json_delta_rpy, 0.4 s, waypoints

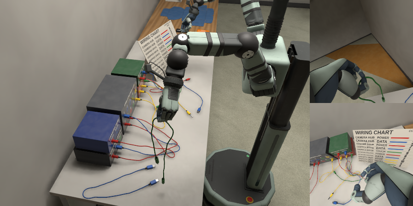R 479 -308 1156, -11 84 -53, 65 -34 -68, 15, tips 14 20 91, 14 59 91, 5 36 62, -8 34 56. L 445 606 1270, 34 14 -93, 36 -93 -1, 0, tips 15 -30 91, 16 -43 92, 5 -37 56, -8 -35 50. Base. Camera 308 1211 1867, 18 -74 -65, -97 -23 -1

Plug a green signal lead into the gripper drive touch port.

{"right": {"position": {"x": 0.0, "y": -0.1, "z": 0.0}, "thumb": {"thumb_x": 0.0, "thumb_y": 0.1, "thumb_z": -0.7}, "index": {"index_x": -0.2, "index_y": -0.2, "index_z": -0.1}, "middle": {"middle_x": 0.0, "middle_y": 0.0, "middle_z": 0.1}, "ring": {"ring_x": 0.0, "ring_y": 0.0, "ring_z": 0.1}}, "left": {"position": {"x": -0.1, "y": 0.0, "z": 0.1}, "thumb": {"thumb_x": 0.1, "thumb_y": -3.4, "thumb_z": -1.4}, "index": {"index_x": 0.6, "index_y": 4.0, "index_z": -2.3}, "middle": {"middle_x": 0.0, "middle_y": -0.5, "middle_z": -0.3}, "ring": {"ring_x": -0.5, "ring_y": 0.0, "ring_z": -0.4}}, "base": {"forward": 0.1, "left": 0.0, "turn_left": 0.0}}
